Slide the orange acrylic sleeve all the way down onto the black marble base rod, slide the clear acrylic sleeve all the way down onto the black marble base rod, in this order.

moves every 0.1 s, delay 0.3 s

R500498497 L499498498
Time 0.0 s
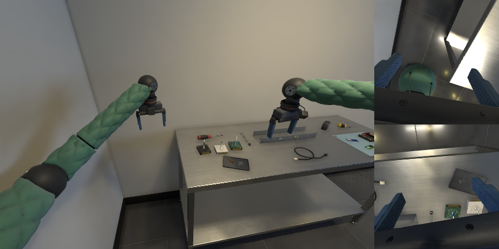C528 R607602408500600500405500468110e676534302 L454603429500600500595500531110e390598331

hold
R502500497
R503503498501501500500
R505506498502501500500
R507508498502501500500
R508511497503502500500
R509515497503502500500
R507518497504502501500e502514500
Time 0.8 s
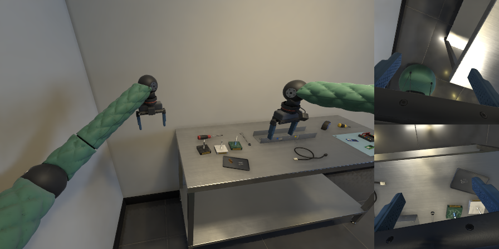C528 R609605409500600501405500469110e677536301 L454603429500600500595500531110e390597331

R505520498504502501500
R503523499505502500500e502519501
R499525500505501500500e503535502
R495527501506501501500e503552503
R492528503506501502500e501560505
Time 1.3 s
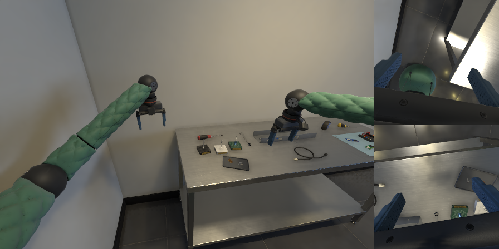C528 R611616410499600508404501473110e680546298 L454603429500600500595500531110e390598331

R486529505507501502500e498576507
R479530508507500502500e492599511
R475525510507500502500e488597510
R469525510507499503500e482587514
R465519510507499502500e480567516
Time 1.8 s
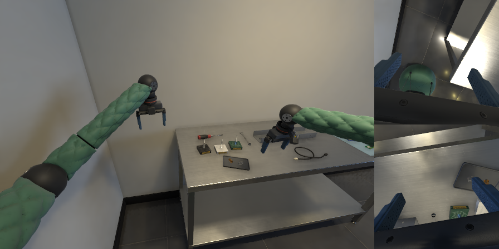C528 R606631414496598519403501475110e680568299 L454603429500600500595500531110e390597331

R462517510507499502500e478558518
R462513510507499502500 L499499498
R462511510507499502500
R463508510507498502500
R464505509506498502500
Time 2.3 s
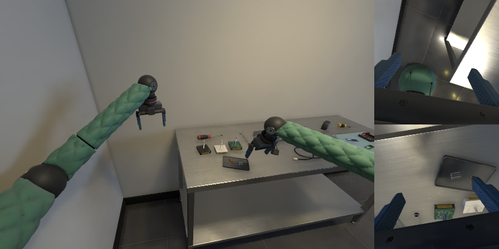C528 R588642420492595530404500473110e672598305 L454603429500600500595500531110e390598331

R467502508505498502500
R470501506505499501500 L499498498
R475499504504499501500e482519514
R479498503503499501500
R486497502503499501500
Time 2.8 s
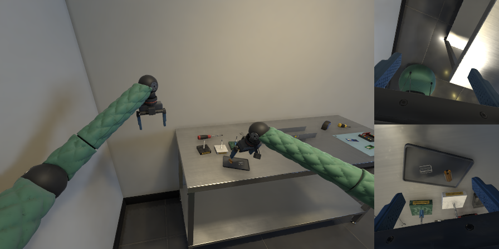C528 R570645425488591539404500471110e662614312 L454603429500600500595500531110e390597331

R492499500
hold
hold
hold
hold
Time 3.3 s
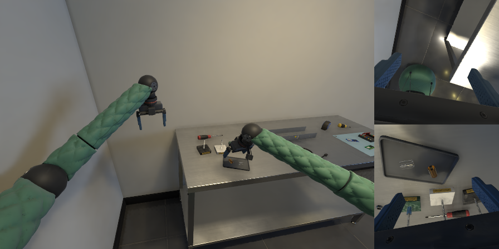C528 R564646426486590542405500469110e659617315 L454603429500600500595500531110e390598331

hold
R500496498
R500496497
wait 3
R499503502503500501460
R499509505506500502460
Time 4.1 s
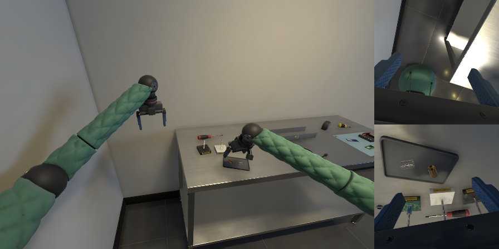C528 R564645426486590542405500469110e660617315 L454603429500600500595500531110e390598331

R499517508510500503460
R499523511513499504460
R499525512514499504460
R499523511513500504467
R499520507509500503500
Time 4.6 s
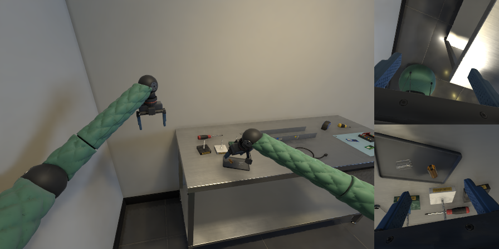C528 R564651429483585551405500469076e660619312 L454603429500600500595500531110e390598331

R499516503506500502500
R500509500
R499506499501500500500
R499502499
hold
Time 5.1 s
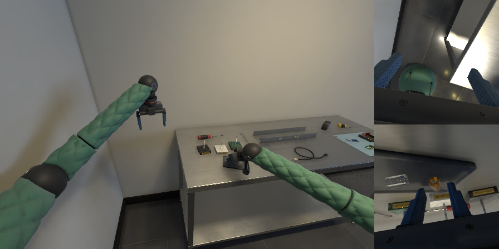C528 R564662434479574563405500468036e660627304 L454603429500600500595500531110e390598331

hold
R500498498500500500464
hold
hold
hold
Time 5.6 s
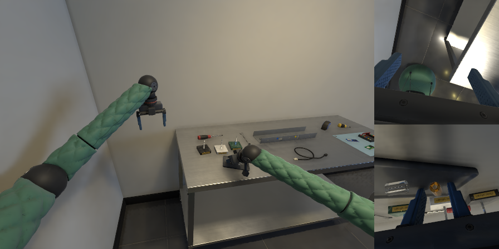C528 R564663434479574563405500468036e660627304 L454603429500600500595500531110e390598331

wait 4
R499495499500498498500
R499493499500495495500
R498489499499492491500
R497486498499490488500
R495483499499488486500
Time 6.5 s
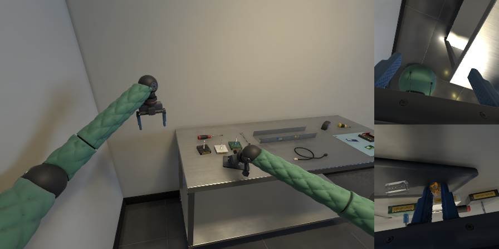C528 R564663434479575563405501467015e660627305 L454603429500600500595500531110e390598331

R494484499498487486500
R492484500498486485500
R491484501498486485500
R489485501498486485500
R488486501499486485500
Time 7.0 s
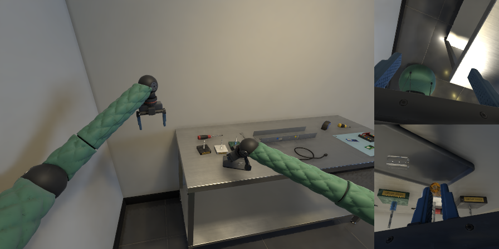C528 R562657434484580557417521448015e659619314 L454603429500600500595500531110e390598331

R486486502499486485500
R485486502499487485500
R484487502498487485500
R484489503498487485500
R482489503499486485500
